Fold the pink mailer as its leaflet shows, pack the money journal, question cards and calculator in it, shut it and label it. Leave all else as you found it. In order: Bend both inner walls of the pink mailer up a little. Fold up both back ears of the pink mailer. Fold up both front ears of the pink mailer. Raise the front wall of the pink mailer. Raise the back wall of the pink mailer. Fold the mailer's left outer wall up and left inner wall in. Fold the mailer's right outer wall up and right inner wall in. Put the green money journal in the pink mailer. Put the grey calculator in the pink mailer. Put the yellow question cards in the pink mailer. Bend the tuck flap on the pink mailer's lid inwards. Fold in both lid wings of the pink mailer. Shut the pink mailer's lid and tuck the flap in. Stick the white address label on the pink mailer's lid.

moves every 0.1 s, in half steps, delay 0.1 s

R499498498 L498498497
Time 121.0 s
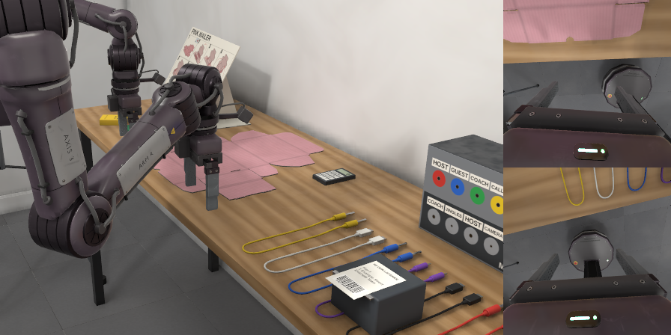C522 R478625526500600500539500408110e437601451 L427634631500600500538500408110e361534615

B501502500
B502506501
R499500498 L496498498 B504512502
B505518503
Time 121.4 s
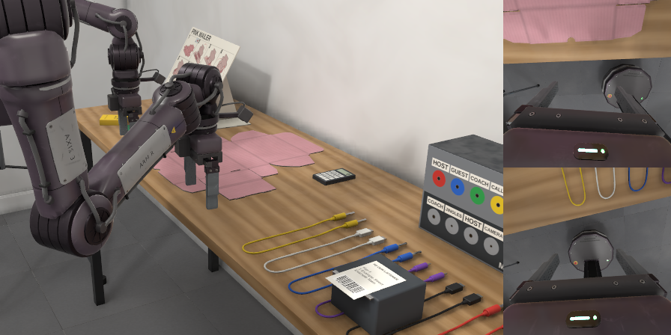C522 R478625527500600500539500408110e437601452 L426634632500600500539500408110e361535616

B507524504
B509530505
B511535506
B512539507
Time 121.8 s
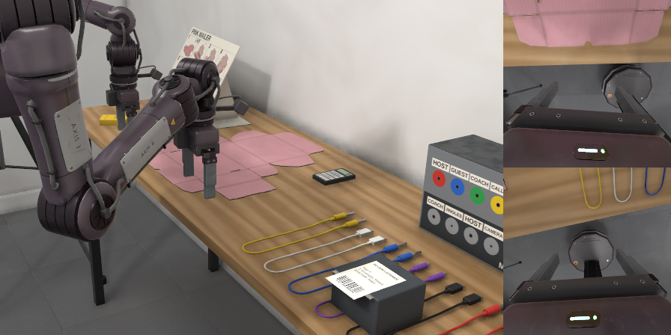C522 R476625541500600500540500408110e436601463 L423634645500600500540500408110e359535626

B514543508
B515547508
B516551508
B516553509
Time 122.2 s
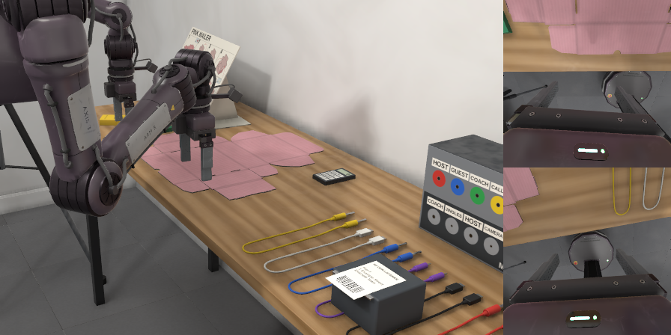C522 R474625560500600500542500409110e435601484 L418634663500600500542500409110e354535645

B517555510
B517556510
B517558510
B517558510
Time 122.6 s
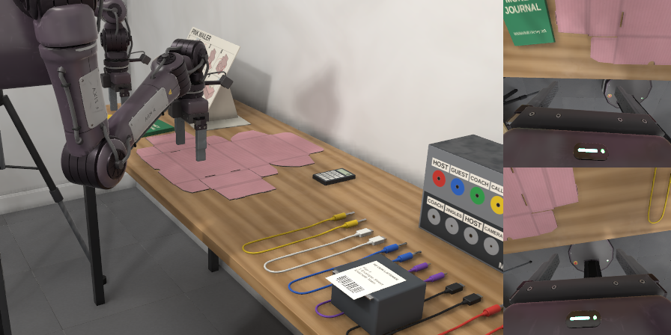C522 R468625591500600500545500411110e433601510 L409635692500600500545500411110e346534669

B518557510
B518556509
B517555509
B516552509
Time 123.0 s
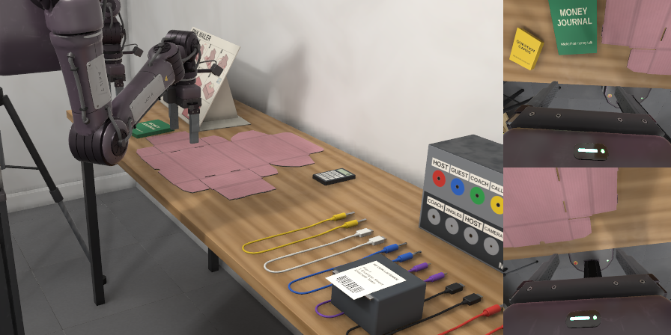C522 R462625620500600500547500412110e429601537 L401635719500600500547500412110e338534694

B515549509
B514546508
B513542507
B512537506
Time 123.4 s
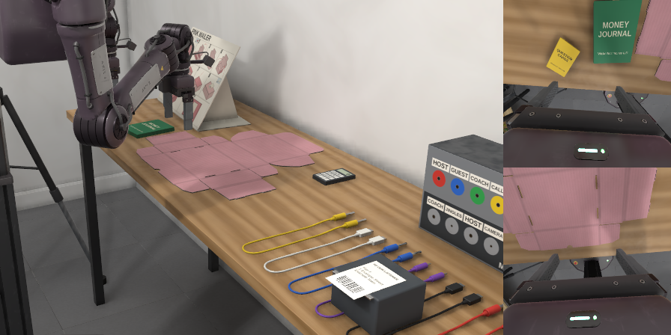C522 R456625643500600500550500413110e425601561 L392635741500600500550500413110e330534715

B510532505
B508527505
B507522504
B505516503
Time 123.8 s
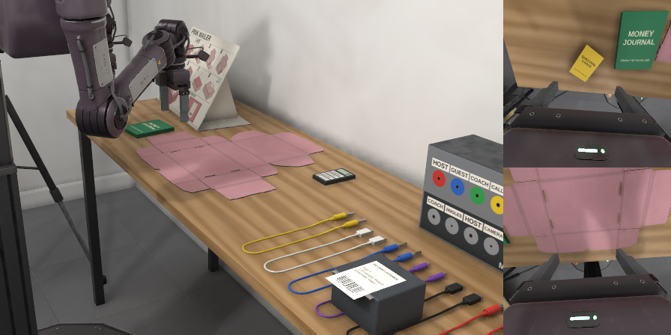C522 R453625659500600500551500414110e422601577 L387635755500600500551500414110e325534729

B503510502
B501504501
hold
hold
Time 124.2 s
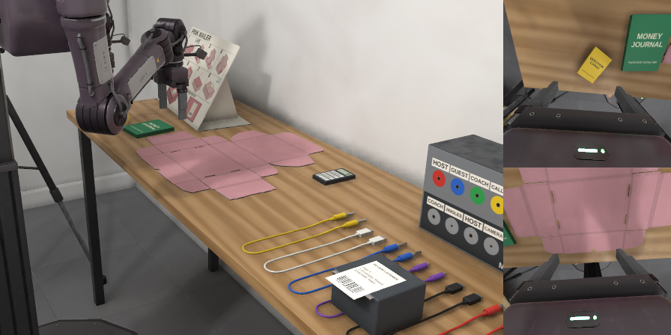C522 R451625663500600500552500414110e421601582 L385635759500600500551500414110e323534734

hold
hold
hold
hold
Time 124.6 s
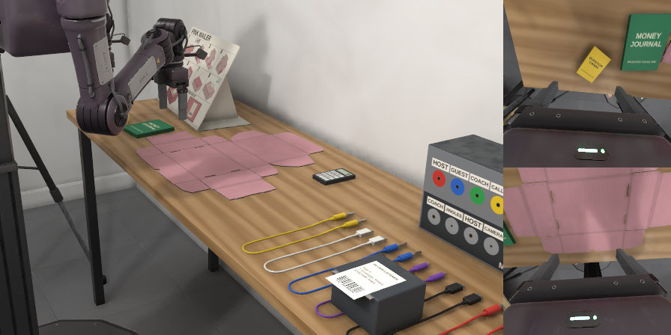C522 R451625662500600500551500414110e421601582 L385634759500600500551500414110e323534734

hold
hold
hold
hold
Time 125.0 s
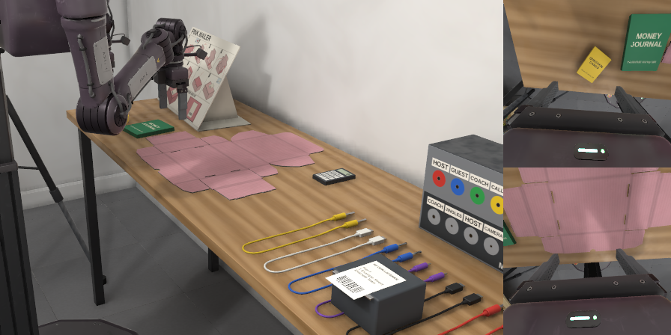C522 R451625662500600500551500414110e421601582 L385634759500600500551500414110e323534734

L498498497
L500502493499498498500
L503506486497496499500
L505510482496494498500e501520497
L510512479495494496500e506512501
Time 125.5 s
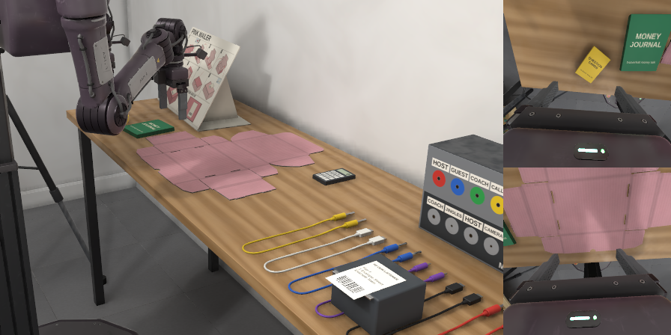C522 R451625662500600500551500414110e421601582 L386635758500600499553499415110e323537734

L515516473495494496500e504518499
L522520465492492496500e505532497
L528522459491490497500e514536500
L534524454489490495500e517536500
